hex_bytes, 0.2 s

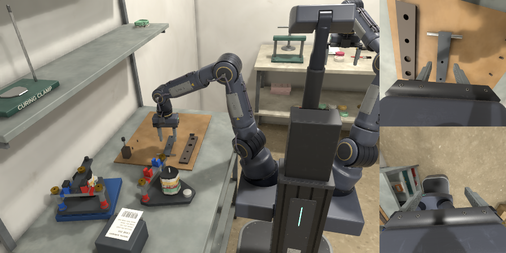R 633 488 1248, 0 100 0, 96 0 -27, 110. L -154 744 1108, 0 100 -1, -99 0 13, 54. Base. Camera 799, -4 53 85, 100 7 0

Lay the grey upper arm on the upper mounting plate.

80080080080080080000080280385780E7EB7EF821800800800
